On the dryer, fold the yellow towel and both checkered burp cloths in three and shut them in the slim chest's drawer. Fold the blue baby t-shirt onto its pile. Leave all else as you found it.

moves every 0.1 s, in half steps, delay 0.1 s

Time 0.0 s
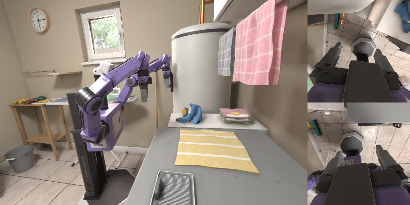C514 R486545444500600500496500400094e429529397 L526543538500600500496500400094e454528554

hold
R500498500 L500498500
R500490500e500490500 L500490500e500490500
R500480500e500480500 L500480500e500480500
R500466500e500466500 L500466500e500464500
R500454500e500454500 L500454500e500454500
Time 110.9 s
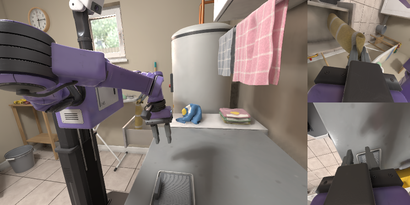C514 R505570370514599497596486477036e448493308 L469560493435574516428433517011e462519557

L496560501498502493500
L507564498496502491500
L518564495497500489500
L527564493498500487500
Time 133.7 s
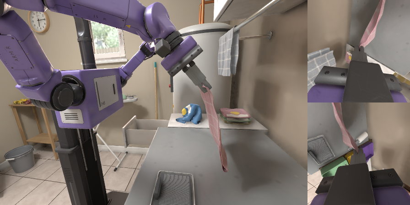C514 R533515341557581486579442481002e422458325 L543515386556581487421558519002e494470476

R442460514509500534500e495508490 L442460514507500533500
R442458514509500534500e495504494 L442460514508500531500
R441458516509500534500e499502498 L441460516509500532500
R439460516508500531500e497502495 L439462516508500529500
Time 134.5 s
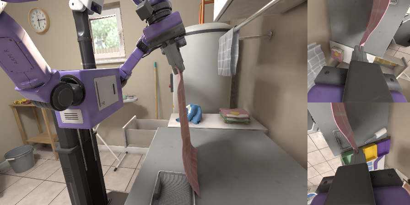C514 R513503346528596494593471478002e420461321 L524503391527596493407528523002e490465475

R429468517503502518500e488520476 L428466519505500518500
R424468518503502518500e488522476 L424466519505500518500
R422466519503502518500e488520478 L423466521505500518500
R419468520503502518500e490520478 L421466521505500518500
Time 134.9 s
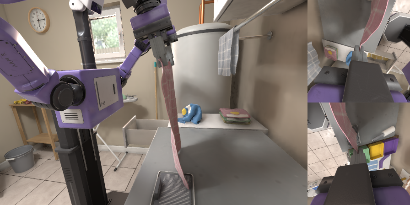C514 R502498348520598496595480477002e417464317 L513498394519598496405519523002e486462476

R419468520503502518500e489520480 L419468522503500518500
R426472518503500518500e490518483 L424472519504500516500
R437476515502500515500e493514488 L435476516504500514500
R455484510e496508493 L455484512
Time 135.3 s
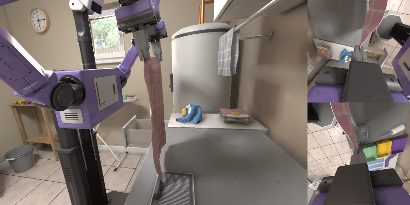C514 R492494351512599498597487477002e416467314 L503494396512599497404512523002e482459478

R476492505500502506500e499504496 L475490507
hold
R498500501
hold
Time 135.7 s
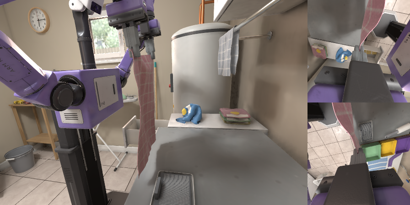C514 R488492352509600498597491477002e415468314 L499492397509600498403509523002e481458479

hold
hold
hold
hold
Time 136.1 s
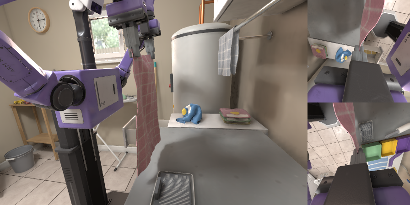C514 R488492352509600498597491477002e415468314 L499492397509600498403509523002e481458479

hold
hold
hold
hold
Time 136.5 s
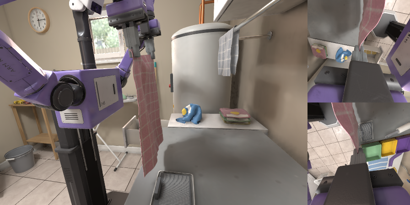C514 R488492352509600498597491477002e415468314 L499492397509600498403509523002e481458479

hold
hold
hold
hold
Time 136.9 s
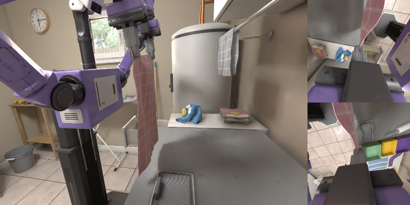C514 R488492352509600498597491477002e415468314 L499492397509600498403509523002e481458479

hold
hold
hold
hold
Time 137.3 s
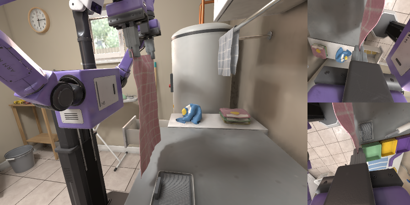C514 R488492352509600498597491477002e415468314 L499492397509600498403509523002e481458479

hold
hold
hold
hold
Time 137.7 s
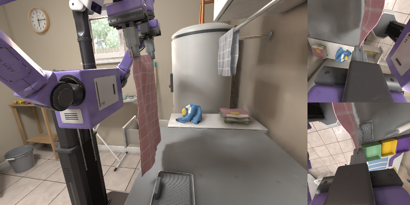C514 R488492352509600498597491477002e415468314 L499492397509600498403509523002e481458479

hold
hold
hold
hold
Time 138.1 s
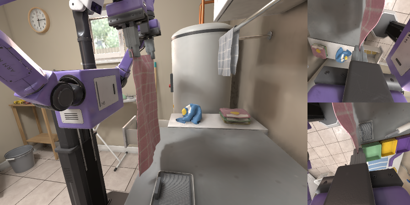C514 R488492352509600498597491477002e415468314 L499492397509600498403509523002e481458479

hold
hold
hold
hold
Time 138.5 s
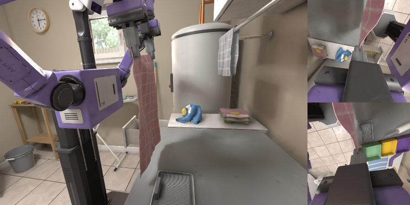C514 R488492352509600498597491477002e415468314 L499492397509600498403509523002e481458479

hold
hold
hold
hold
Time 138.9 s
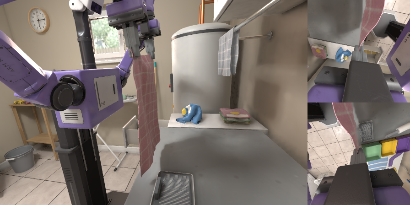C514 R488492352509600498597491477002e415468314 L499492397509600498403509523002e481458479

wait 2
R513498506501500498500e515502498 L513500506498500499500
R528498512499500496500e532506497 L528500512499500496500
R551500519498500491500e550506500 L550500521498500491500
R569500526497500489500e557500506 L569500528497500489500
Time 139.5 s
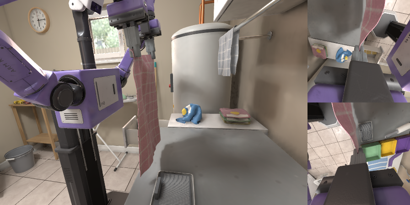C514 R490492353510599497597489477002e419468314 L501492398510599498403511523002e482458480

R581500530496500484500e559496513 L582500532496500486500
R585500531496500484500 L586500533496500484500
R587500529497500482500 L588500534497500482500
R588500528497500482500 L589500532497500482500
